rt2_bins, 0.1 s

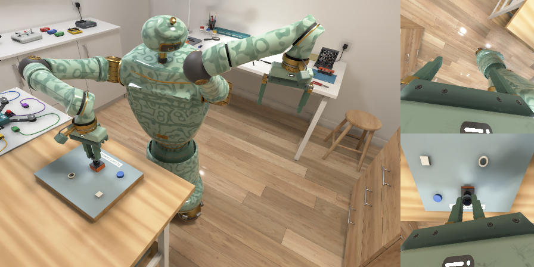R 527 -102 90, 1 1 -100, -4 -100 -1, 21. L 338 459 328, 0 0 -100, 0 -100 0, 110. Base. Camera 1012 351 694, -76 -14 -63, -26 96 9

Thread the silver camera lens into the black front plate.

0 127 128 128 128 128 131 220 128 128 128 128 128 128 0 128 128 128
